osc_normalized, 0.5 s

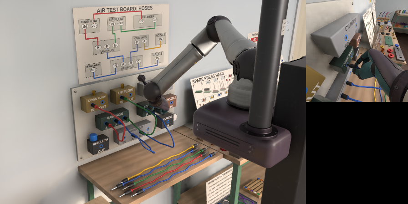R 617 -94 1049, 59 0 -81, 0 -100 0, 0, tips 15 36 124, 16 59 125, 6 44 68, -10 40 60, -21 40 54. Base. Camera -405 790 1604, 71 -61 -35, -66 -75 0

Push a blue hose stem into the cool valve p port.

[0.099, 0.010, 0.014, 0.000, 0.000, 0.000, 1.00, 0.000, 0.000, 0.000, 0.000, 0.000, 0.000, 0.001, 0.002, -0.029, 0.001, 0.010, -0.017, -0.004, 0.003, -0.012, -0.002, 0.000, -0.001]
